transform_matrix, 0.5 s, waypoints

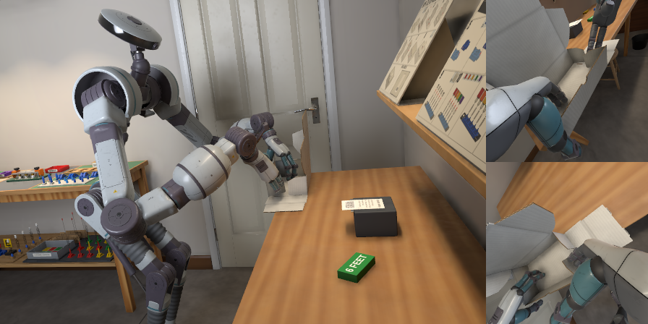R 599 -47 108, -13 94 -31, 51 -20 -84, 119, tips 21 -14 152, 30 130 153, 6 129 154. L 604 159 28, -8 -3 -100, -82 57 5, 99, tips 21 2 153, 30 -118 155, 6 -118 155. Base. Camera 871 -1488 495, -24 94 -23, 97 22 -13
right matrix: 0.851 0.507 -0.135 0.599 0.269 -0.202 0.942 -0.047 0.451 -0.838 -0.308 0.108; gripper: 0.119; thumb: 0.021 -0.014 0.152; index: 0.030 0.130 0.153; middle: 0.006 0.129 0.154
left matrix: -0.563 -0.823 -0.081 0.604 -0.824 0.566 -0.028 0.159 0.069 0.051 -0.996 0.028; gripper: 0.099; thumb: 0.021 0.002 0.153; index: 0.030 -0.118 0.155; middle: 0.006 -0.118 0.155
base: 0.000 0.000 0.000

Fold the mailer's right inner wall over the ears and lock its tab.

right matrix: 0.870 0.489 -0.064 0.599 0.204 -0.237 0.950 -0.096 0.450 -0.839 -0.305 0.107; index: 0.030 0.129 0.153; middle: 0.006 0.130 0.154
left matrix: -0.557 -0.818 -0.140 0.602 -0.826 0.564 -0.011 0.160 0.088 0.109 -0.990 0.014; gripper: 0.106; thumb: 0.021 0.001 0.153; index: 0.030 -0.117 0.154; middle: 0.005 -0.131 0.155
